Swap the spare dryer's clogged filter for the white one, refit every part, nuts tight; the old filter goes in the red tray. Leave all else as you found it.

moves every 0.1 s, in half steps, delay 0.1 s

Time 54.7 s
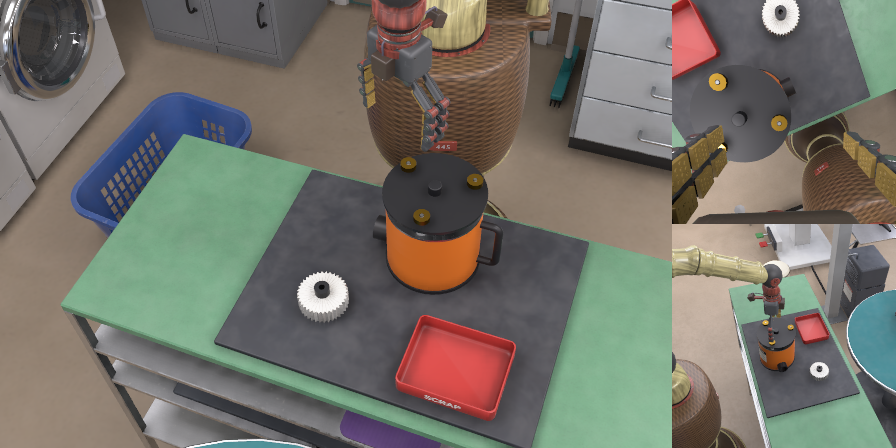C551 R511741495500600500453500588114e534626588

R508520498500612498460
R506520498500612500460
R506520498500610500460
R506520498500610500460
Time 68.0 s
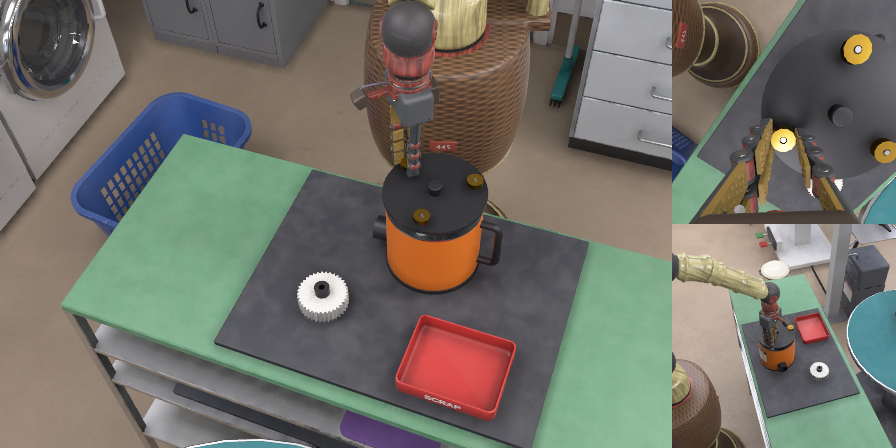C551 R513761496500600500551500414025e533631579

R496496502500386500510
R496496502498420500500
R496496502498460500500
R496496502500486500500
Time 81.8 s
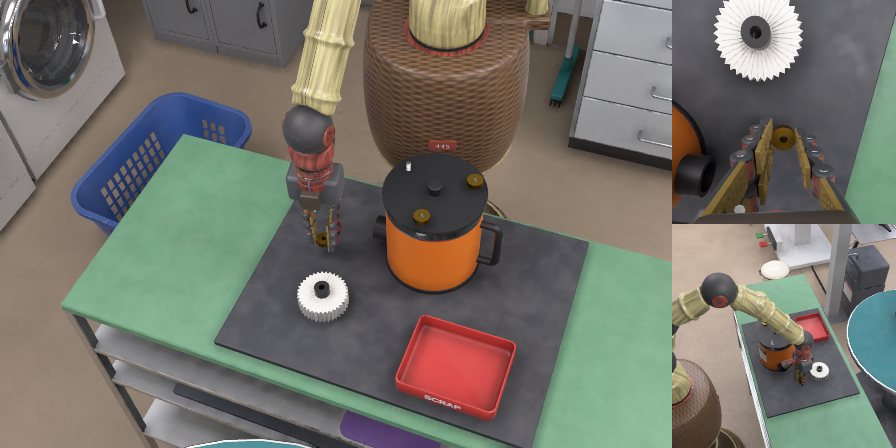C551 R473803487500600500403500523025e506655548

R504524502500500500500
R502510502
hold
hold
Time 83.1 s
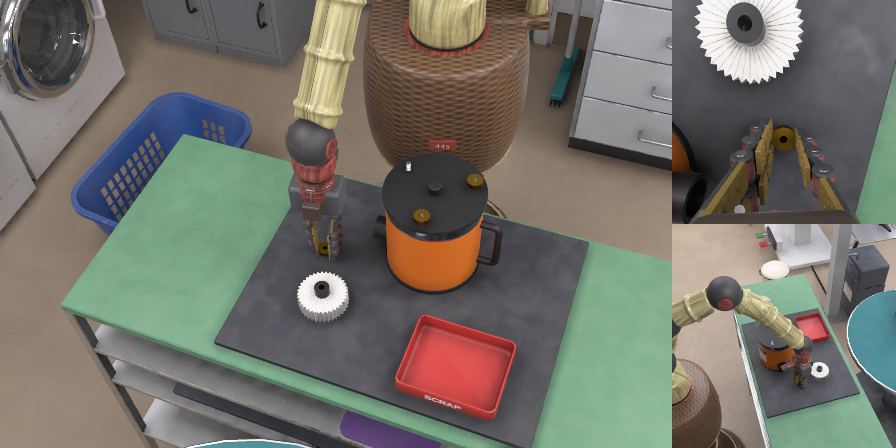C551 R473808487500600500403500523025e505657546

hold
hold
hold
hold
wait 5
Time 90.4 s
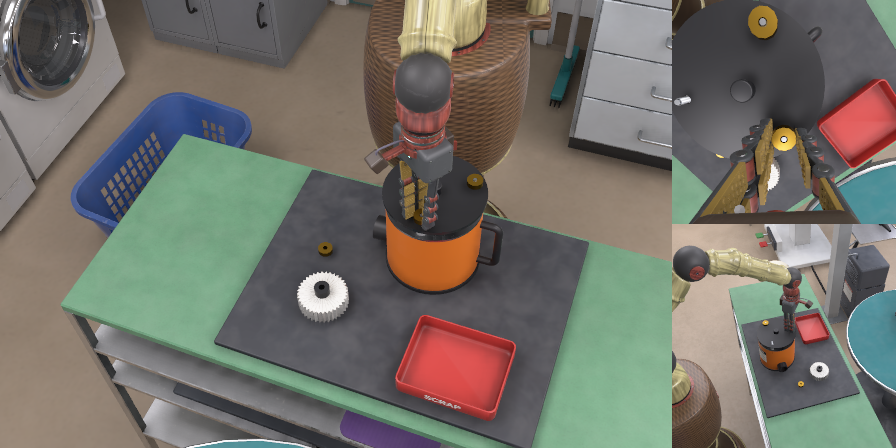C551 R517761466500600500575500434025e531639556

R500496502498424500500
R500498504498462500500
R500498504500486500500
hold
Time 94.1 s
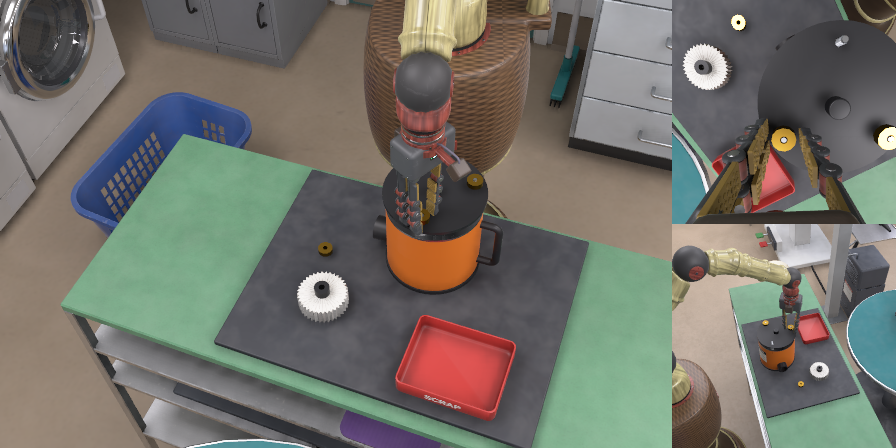C551 R517762467500600500588500547035e531639557

R498496502500568500500
R498496502500526500500
hold
hold
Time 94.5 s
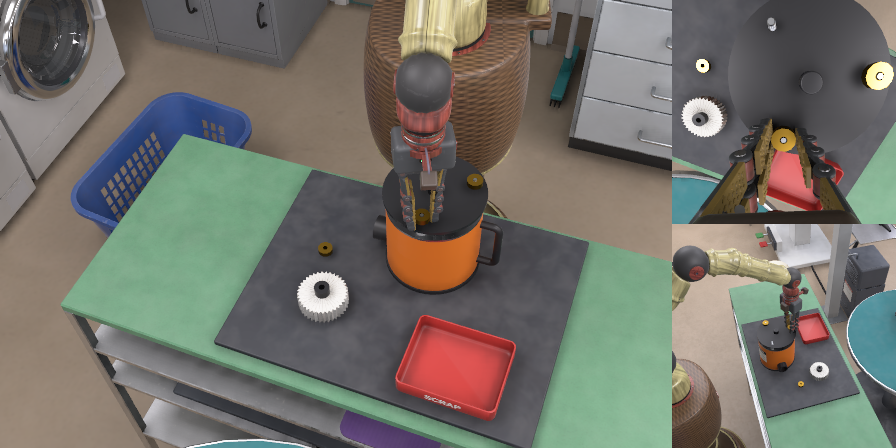C551 R517762467500600500600500508026e531639557

hold
hold
R498496502498450500500
R498496502498400500500
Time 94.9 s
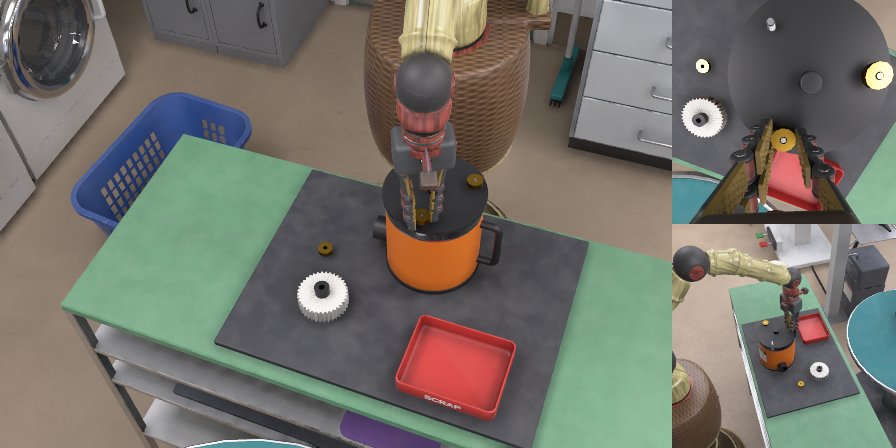C551 R517762467500600500599500511025e531639557

R498496502498380500500
R498496502500380500500
R498496502500380500500
R498496502498378500500
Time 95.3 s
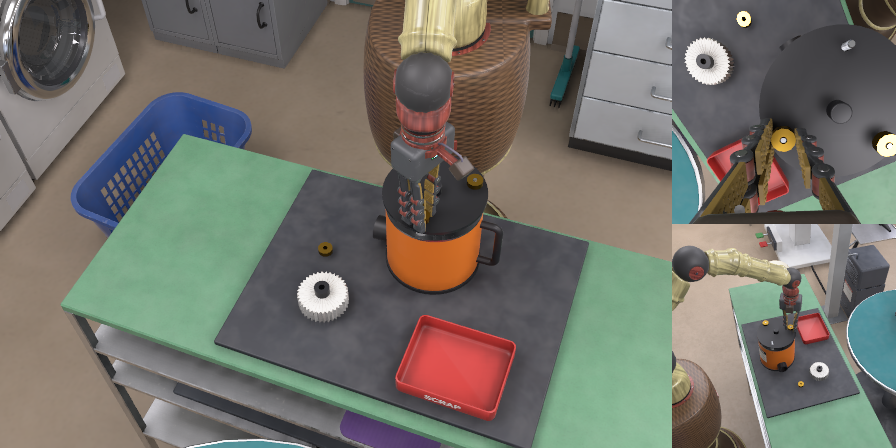C551 R517762467500600500555500583025e531639557

R498496502498378500500
R498496502500380500500
R498496502500380500500
R498496502498378500500
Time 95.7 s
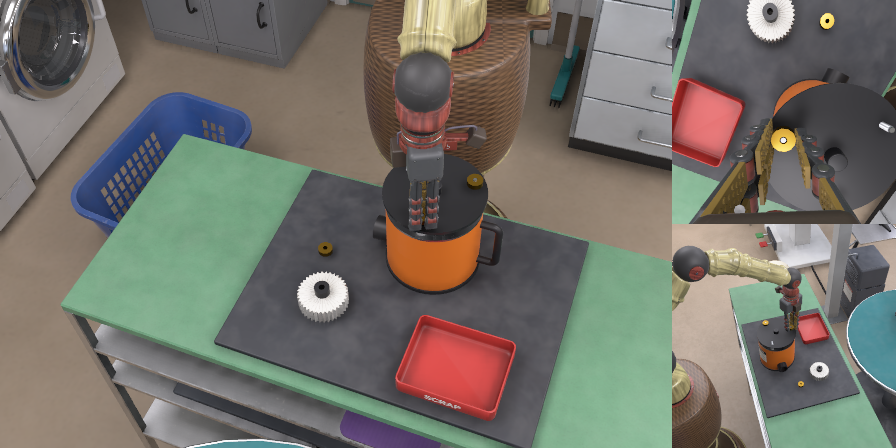C551 R517762467500600500471500596025e531639557

R500496502498378500500
R500496502500378500500
R500496502500378500500
R500496502500380500500
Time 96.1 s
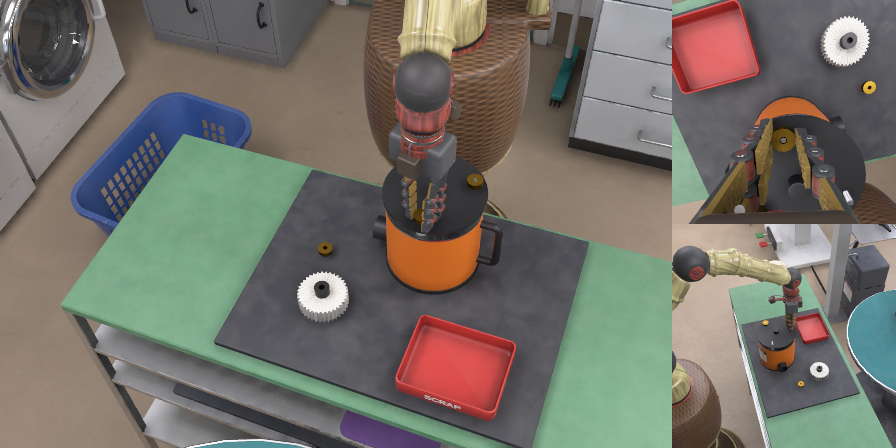C551 R517761466500600500407500537025e531639557

R500496502500380500500
R500496502500378500500
R500496502500378500500
R500496502500378500500
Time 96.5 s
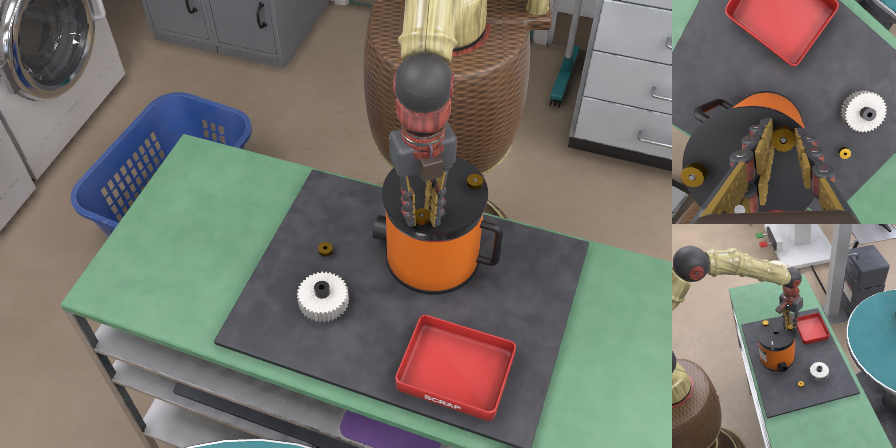C551 R517761466500600500413500451025e531639557

R498496504500378500500
R498496504500380500500
R498496504500380500500
R498496504500378500500
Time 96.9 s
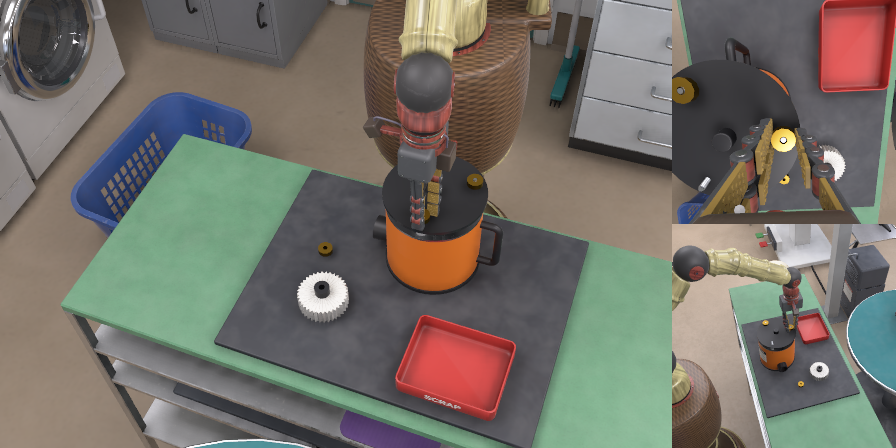C551 R517761466500600500483500402025e531639557

R498496504500378500500
R498496502500378500500
R498496502500380500500
R498496502500386500510
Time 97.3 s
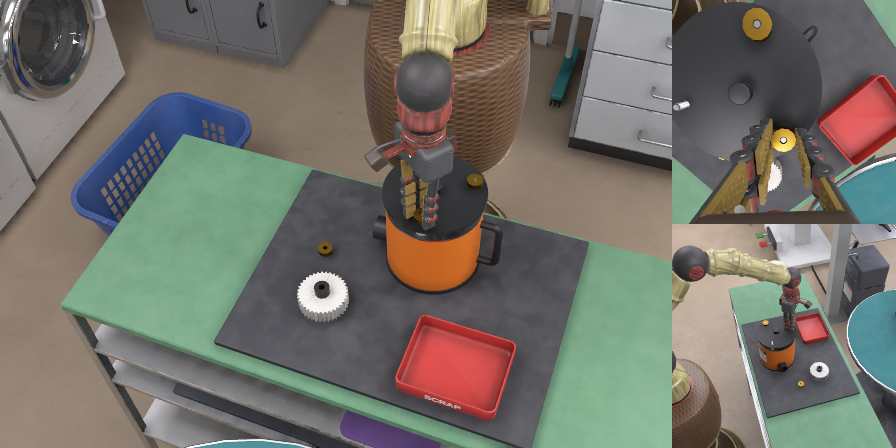C551 R517761466500600500566500425025e531639557

R498496502500420500500
R498496502500458500500
hold
hold
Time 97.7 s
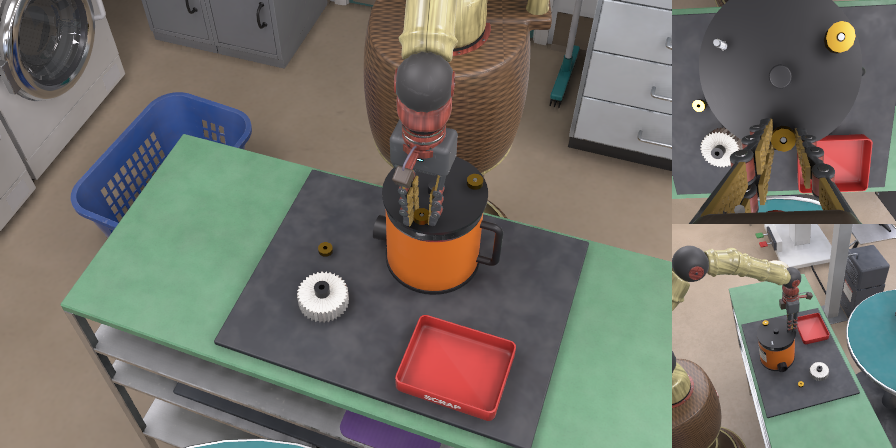C551 R517761467500600500594500465025e531639557

R498496502500500500500
hold
hold
hold
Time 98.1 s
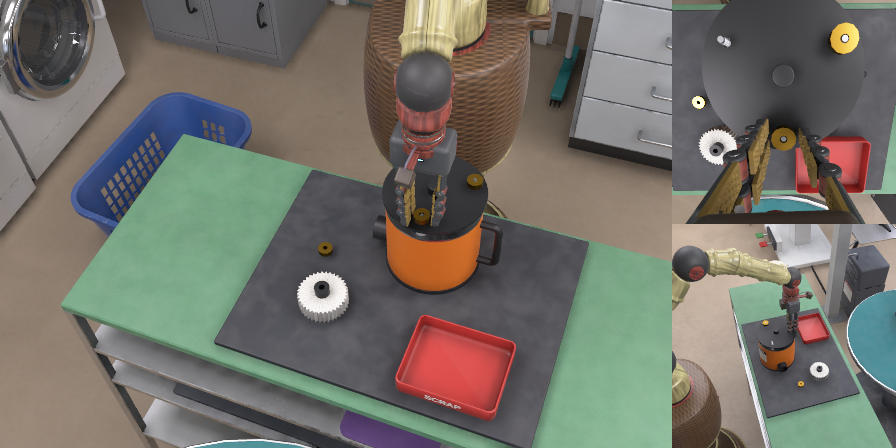C551 R517761466500600500594500466035e531639557

R500496504500546500500
R500496502500592500500
R498496502500612500500
R498498502498614500500
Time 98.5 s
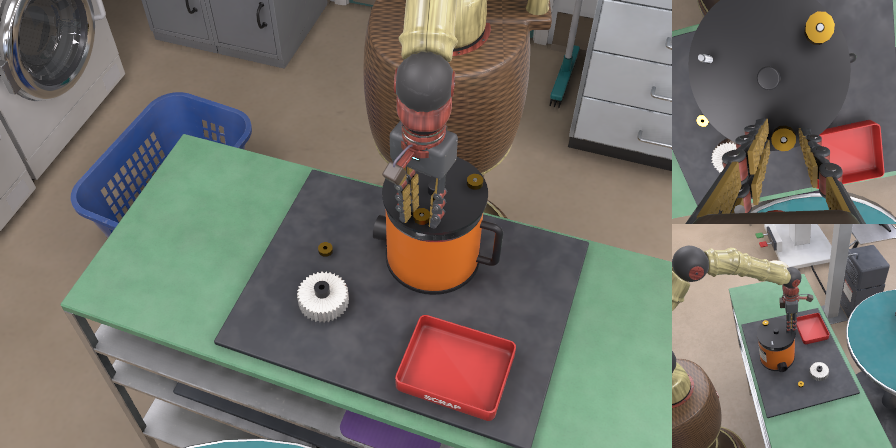C551 R517761466500600500571500430035e531639557

R498498502498614500500
R498496502500614500500
R498496502500614498500
R498498502500614498500
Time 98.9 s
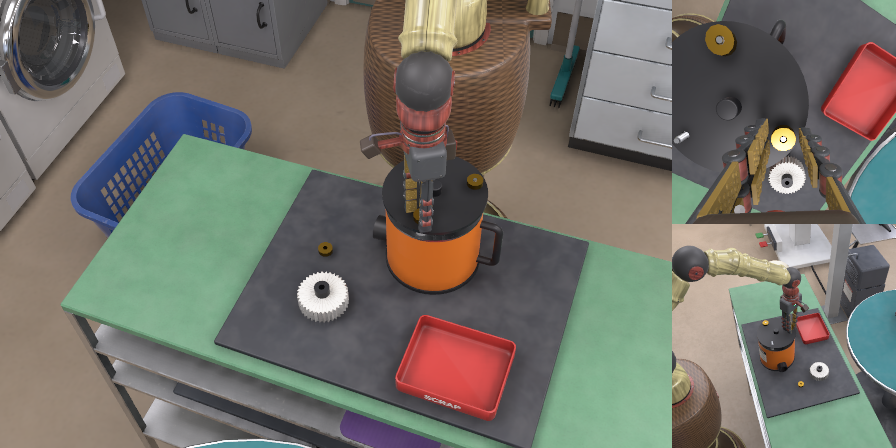C551 R517761466500600500485500401035e531639557

R498498504500614500500
R500496504500614500500
R500496504500614500500
R498496502500614500500
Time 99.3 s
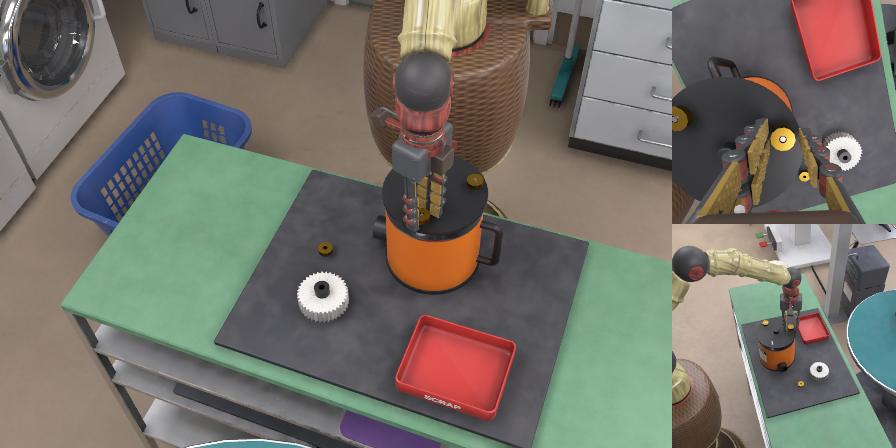C551 R517761466500600499423500437035e531639557

R498498502500614498500
R500498502500614498500
R498498504500612500500
R498496504500612500500
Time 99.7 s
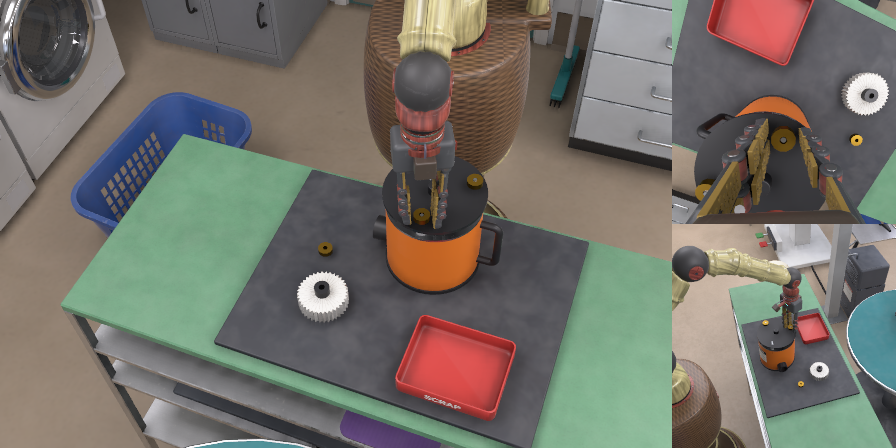C551 R517761466500600500403500525035e531639557

R500496504500614498500
R500496504500614498500
R500496502500614500500
R498496502500614500500
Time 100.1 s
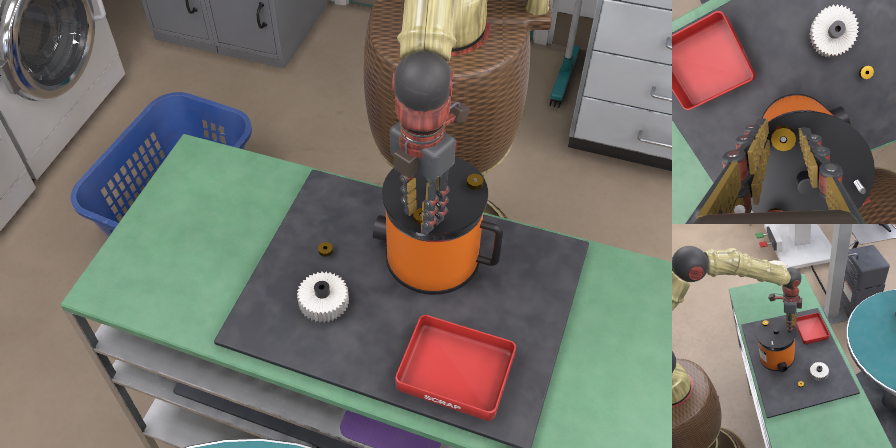C551 R517761467500600500444500583035e531639557

R500498502500614500500
R500498504500614500500
R500496504500614500500
R500496502500614500500
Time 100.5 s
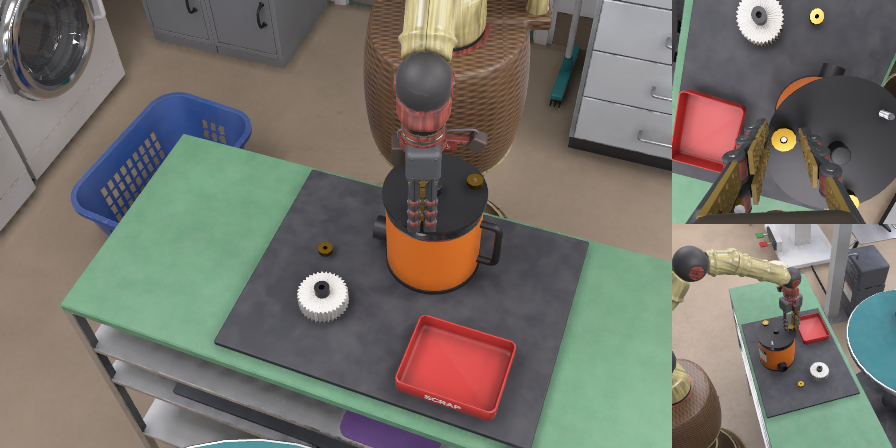C551 R517761467500600500535500594035e531639557

R500496502500614500500
R498498502498612500481
R498496502498612500500
R500496502500606498500
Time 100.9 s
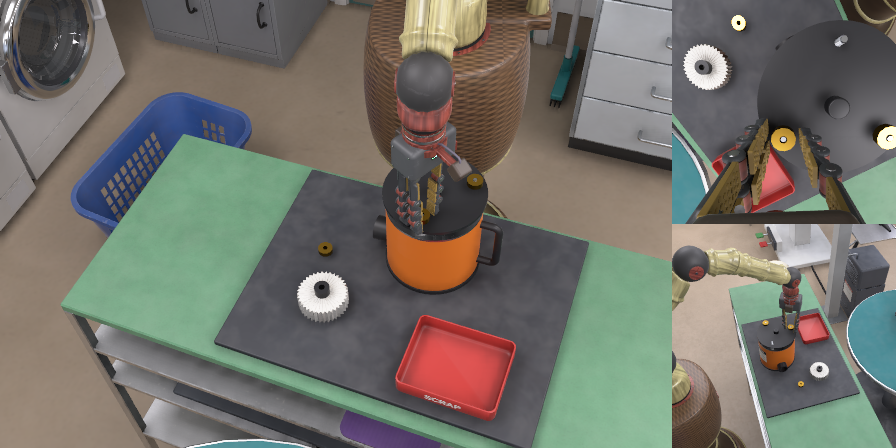C551 R517761467500600500593500538035e531639557

R500496502500568498500
R498498502500526500500
hold
hold
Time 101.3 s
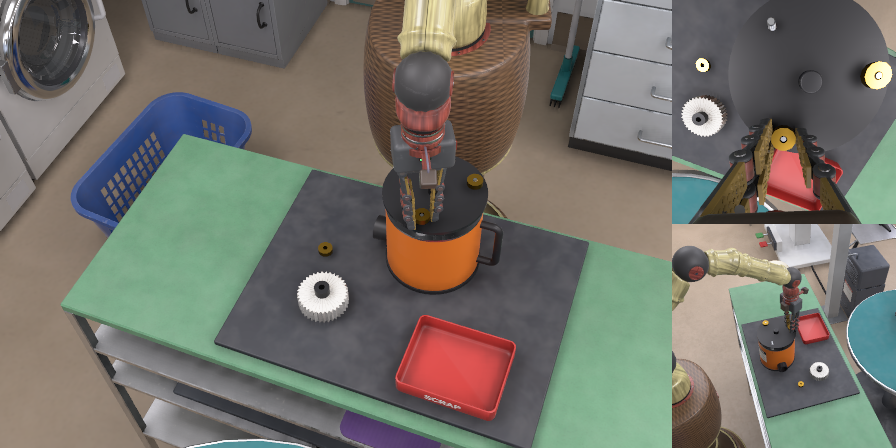C551 R517761467500600500600500508026e531639557

hold
hold
R498498504500450500500
R498498504500400500500
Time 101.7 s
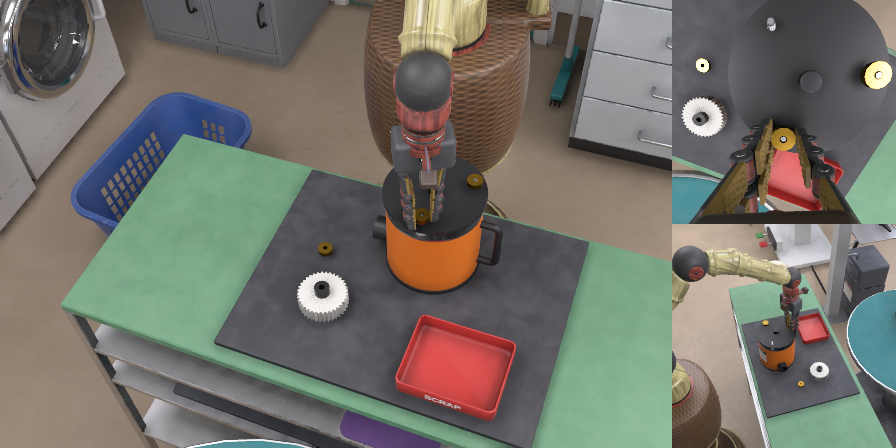C551 R517761467500600500599500512025e531639557

R498498504500380500500
R498498504498380500500
R498498502498380500500
R498498502500380500500
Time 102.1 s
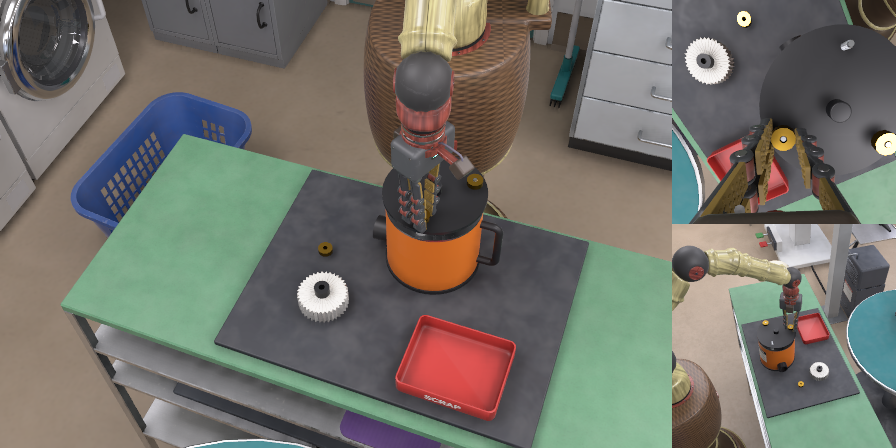C551 R517761467500600500555500583025e531639557

R498498502500378502500
R498498502498378500500
R498498502498378500500
R498498502500378500500
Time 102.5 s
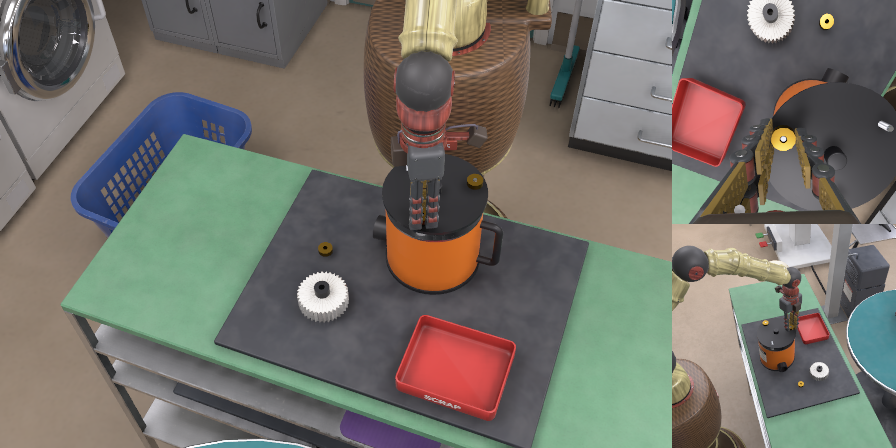C551 R517761467500600500470500595025e531639557

R498498502500380500500
R498498502498380500500
R498498502498378500500
R498498502500378500500
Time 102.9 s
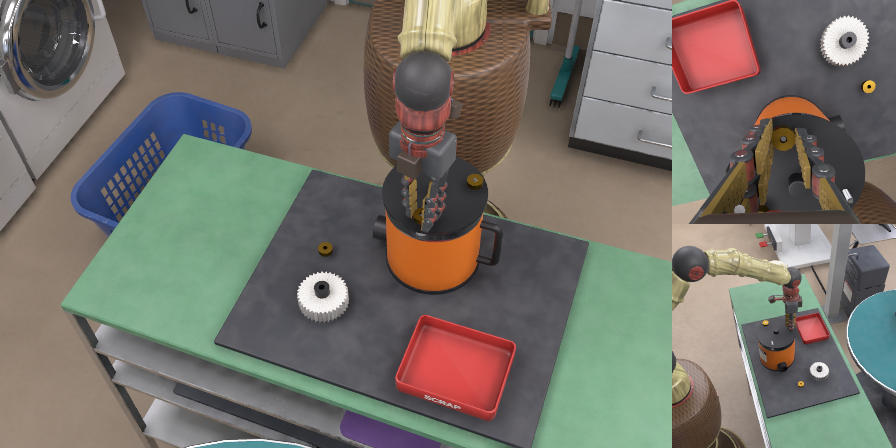C551 R517761467500600500404500526025e531639557

R498498502500378500500
R500498502500378500500
R500498502500380500500
R500498502500380500500
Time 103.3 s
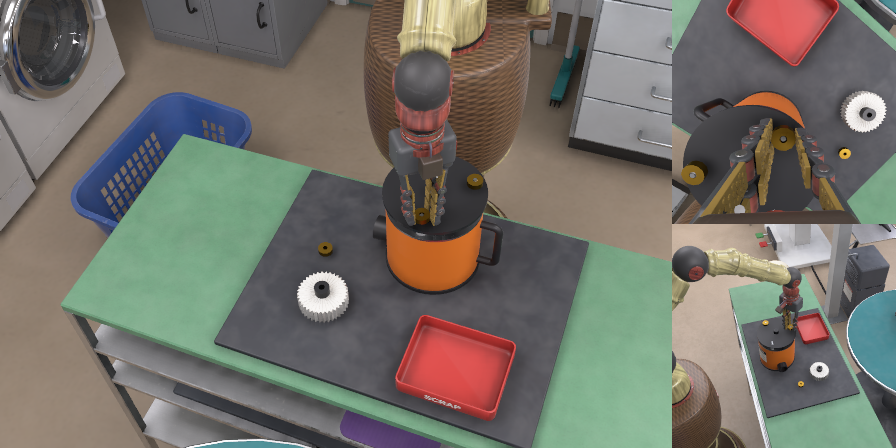C551 R517761466500600500419500442025e531639557

R500498502500378500500
R500498502500378500500
R500498502498378500500
R500498502498380500500
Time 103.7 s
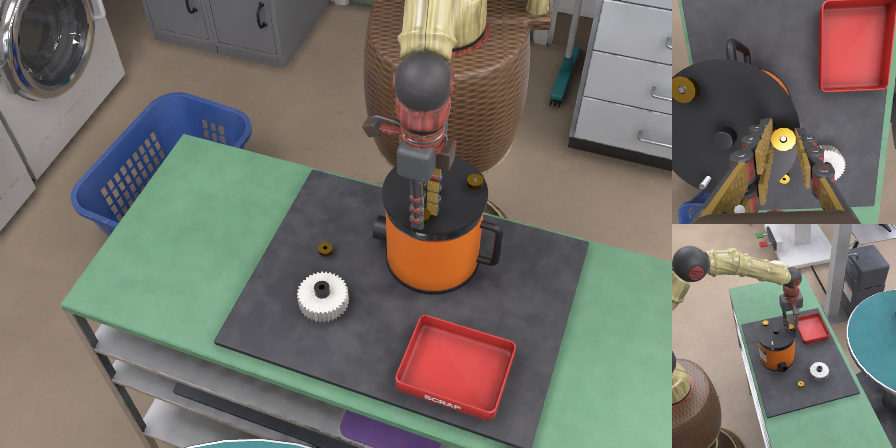C551 R517761466500600500483500401025e531639557

R500498502500380500500
R500498504498378500500
R500498504498378500500
R500498504500386500510
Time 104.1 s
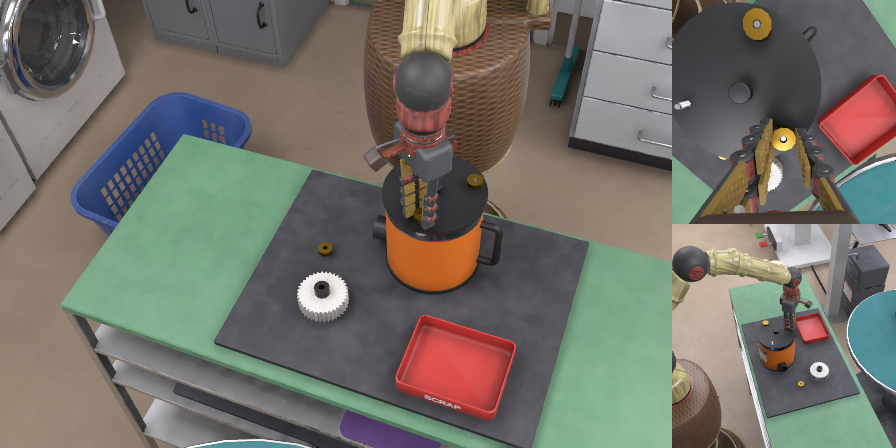C551 R517761466500600500566500425025e531639557

R500498504500420500500
R498498504498458500500
hold
hold
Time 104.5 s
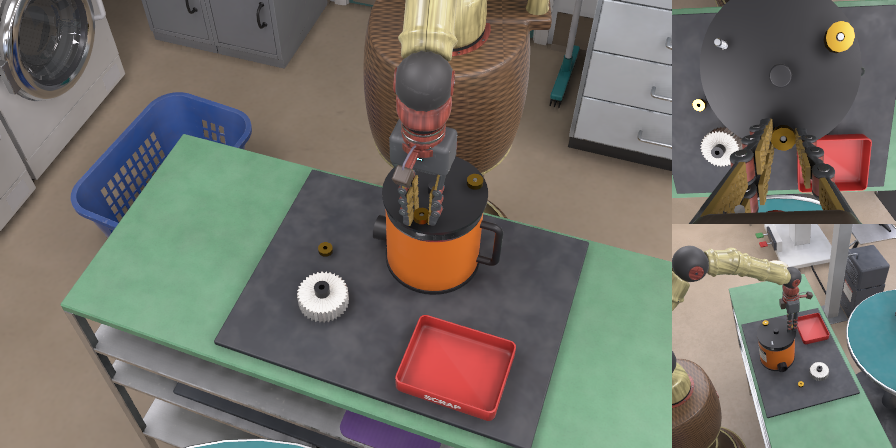C551 R517761466500600500594500465026e531639557

R498496502500500500500
hold
R500496502
hold
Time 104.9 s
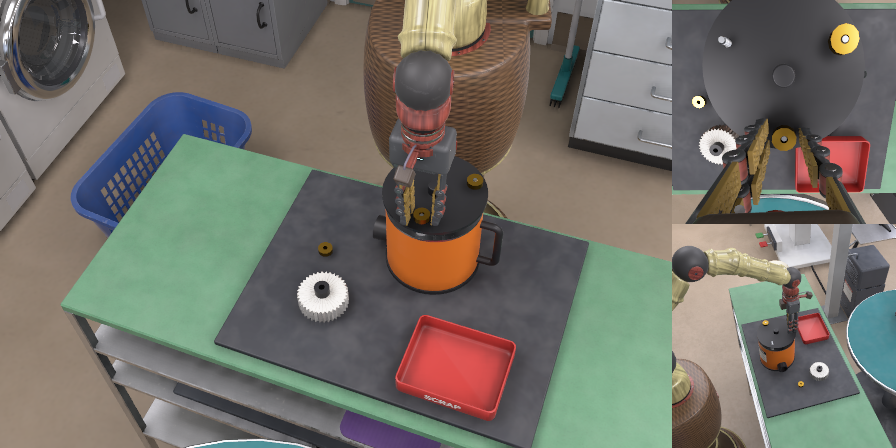C551 R517761467500600500594500466035e531639557

hold
hold
R498498502500544500500
R498498502500588500500
R498496502500606500500
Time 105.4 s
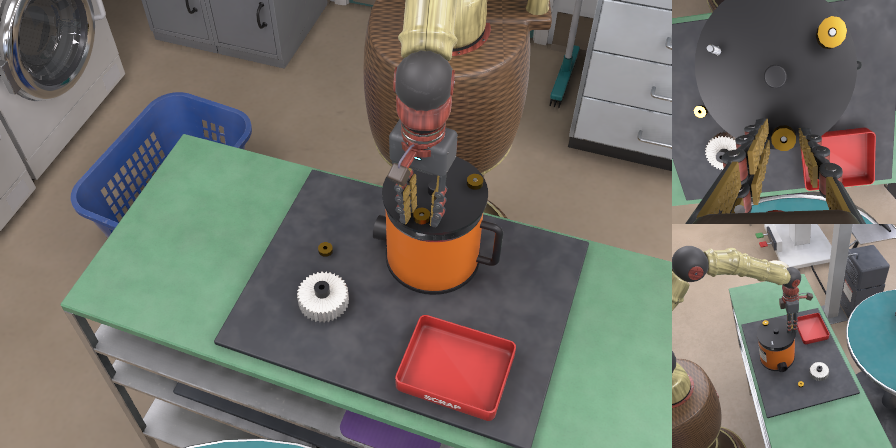C551 R517761466500600500579500439035e531639557

R500496502500608500500
R500496502500608500500
R498498502500608498500
R498496502500608498500
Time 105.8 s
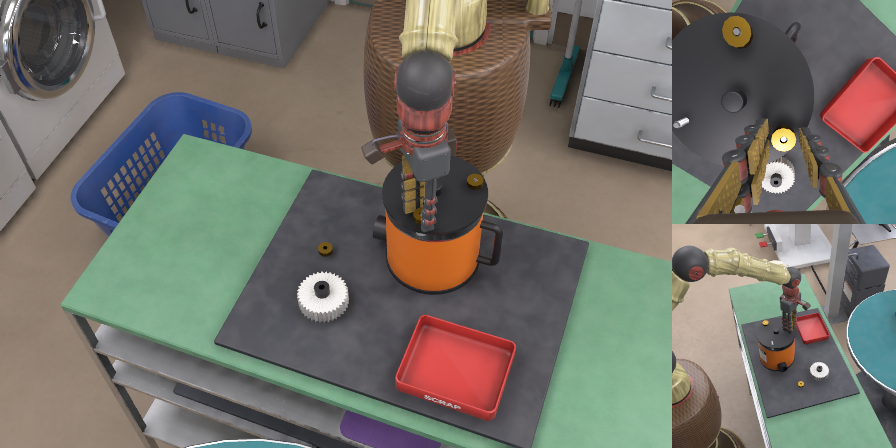C551 R517761466500600500512500401035e531639557

R498496502500608500500
R498496502500608500500
R498498504500608500481
R498498504500608500500
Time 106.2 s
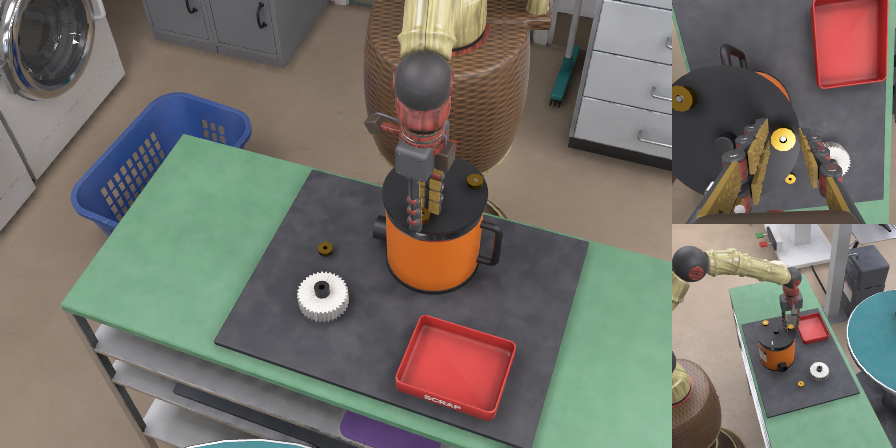C551 R517761466500600500437500422035e531639557

R500496502500600500500
R500496502500564500500
hold
hold
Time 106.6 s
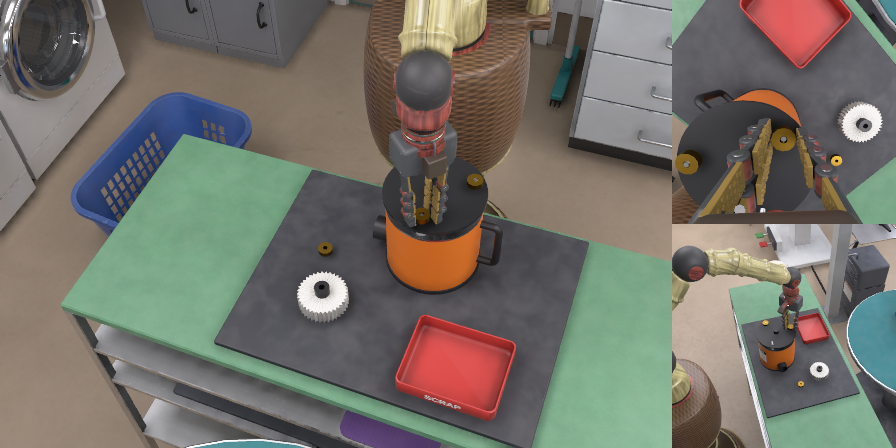C551 R517761466500600500408500460026e531639557

hold
hold
hold
R498496502500456500500
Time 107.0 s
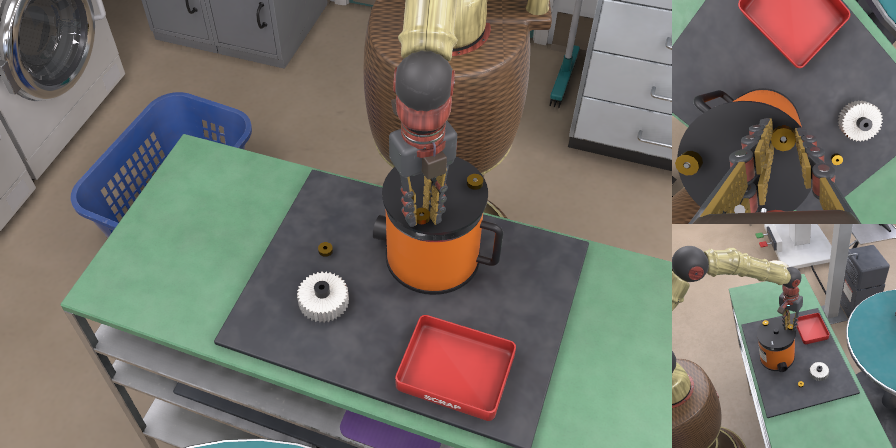C551 R517761466500600500410500457025e531639557

R498496502500412500500
R500496502500394500500
R500494502500394500500
R500494502500392500500
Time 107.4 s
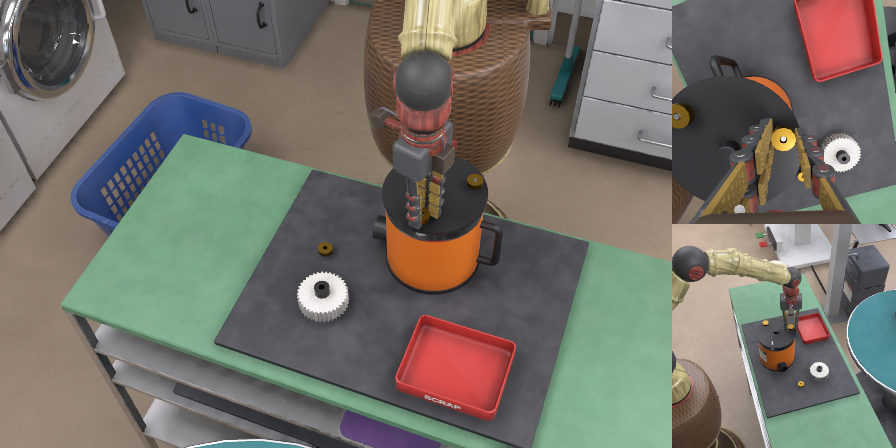C551 R517761466500600500456500410025e531639557

R500494502500392500500
R500494502500392500500
R500494504500392500500
R500492504498392500500
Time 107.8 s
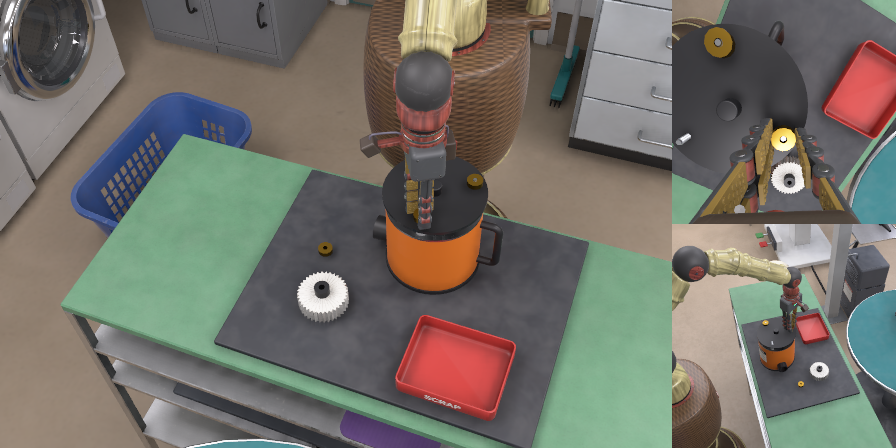C551 R517761466500600500533500406025e531639557

R498492504498392500500
R498494504500392500500
R498498502500400500500
R500498502500436500500
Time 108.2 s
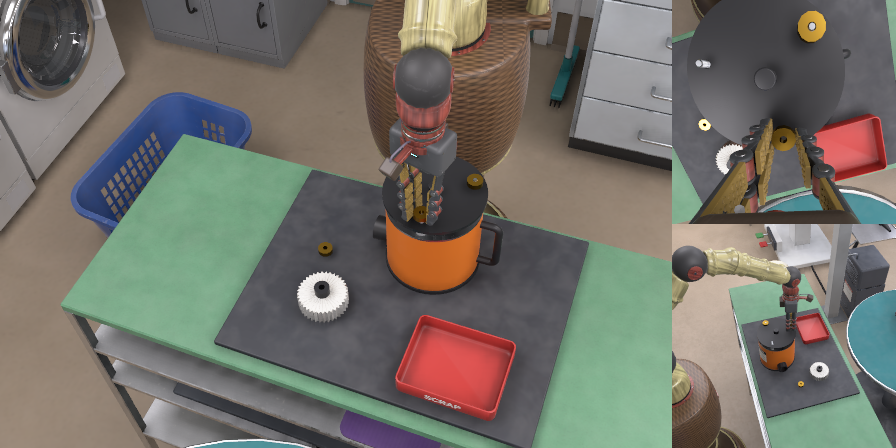C551 R517760466500600500590500456025e531639557

R500496502500476500500
hold
hold
R498472504
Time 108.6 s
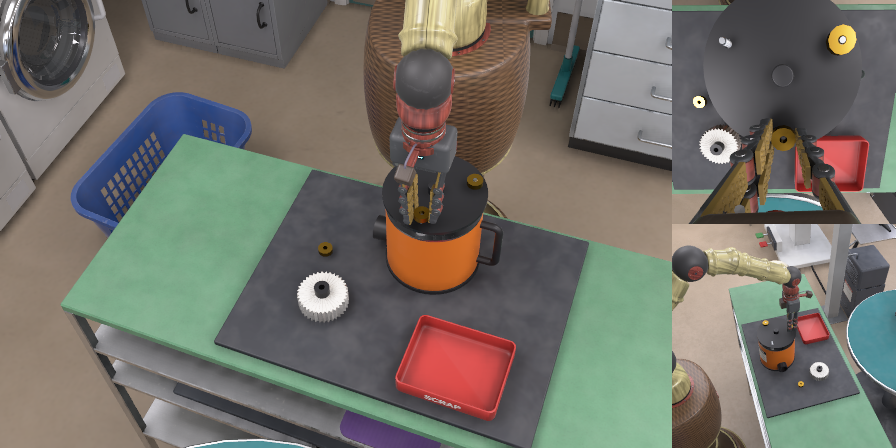C551 R517760466500600500594500466025e531639557

R496446502500506500500
R484430491500534500500
R467438476500568500500
R440458451500594500500
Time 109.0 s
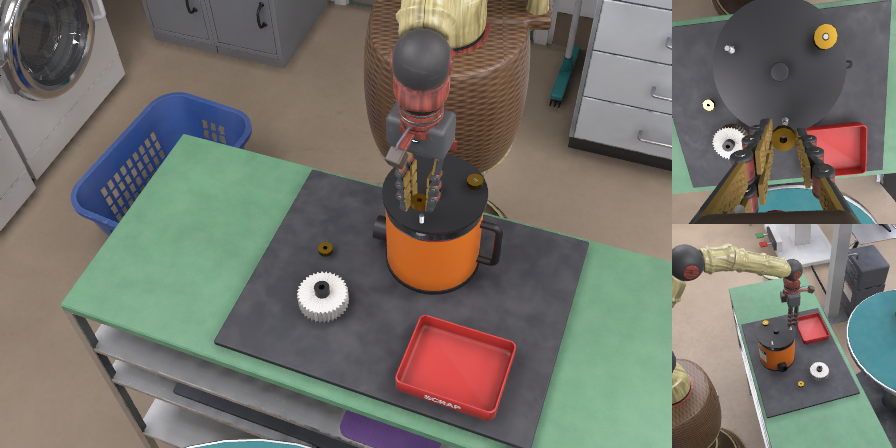C551 R514748464500600500582500443025e531637559

R421484434500610500500
R419524432500618498500
R427560440500618500500
R446588457500618502500
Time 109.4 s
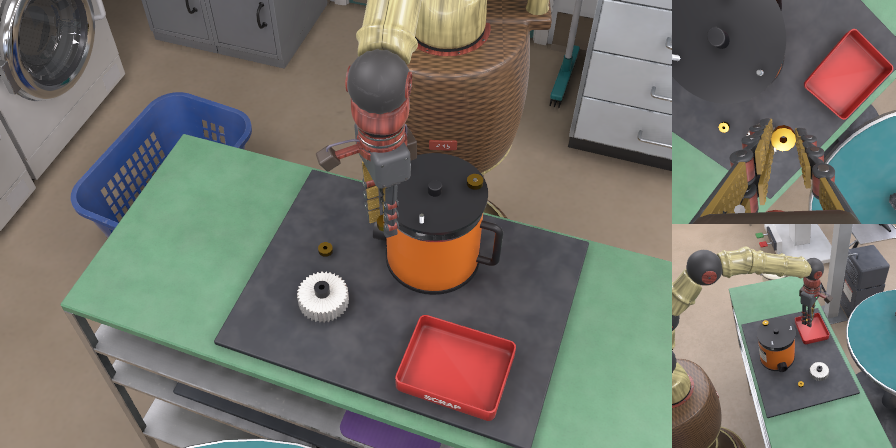C551 R498752450501600501513501401025e523646545

R463602472498618502500
R477610485498618502500
R485614489498618502500
R490618494498620502500
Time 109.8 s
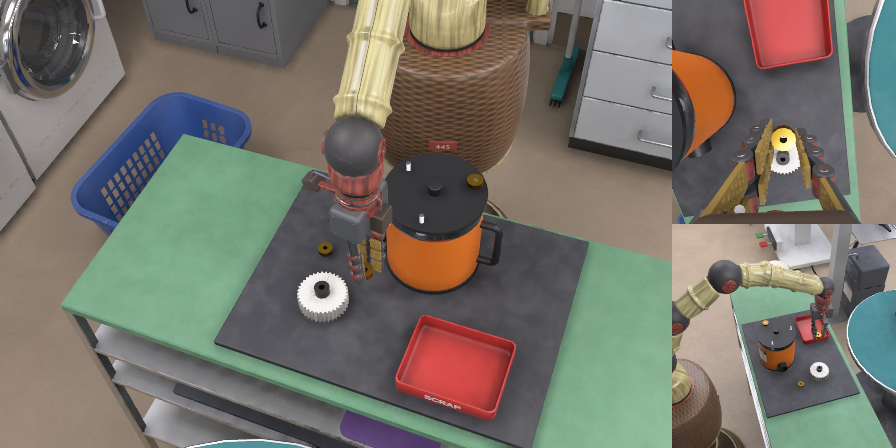C551 R492775445501600501433501426025e518657535

R494618496498618502500
R498608500500606500500
R500592502500590500500
R502570504498554500500
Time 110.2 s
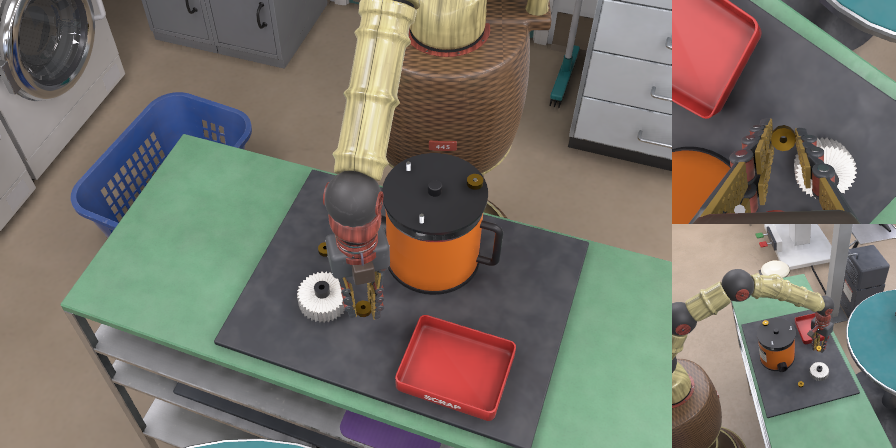C551 R491798443500600501400501494025e515668527

R502552504498520502500
R502534504
R502524502500500500510
R502510502
